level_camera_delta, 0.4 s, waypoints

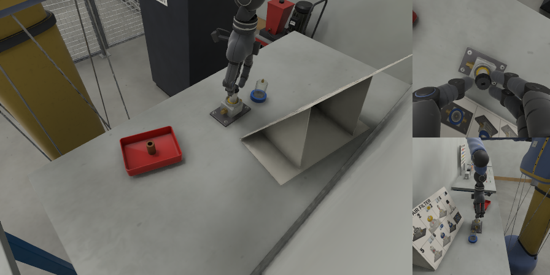R 107 467 585, 0 100 0, 45 0 89, 29, tips 0 -27 176, 15 25 178, -15 25 178. Camera 590, 3 78 62, 100 -4 0

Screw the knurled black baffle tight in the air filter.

R503500500500407500499t500501500i500501501m500500500
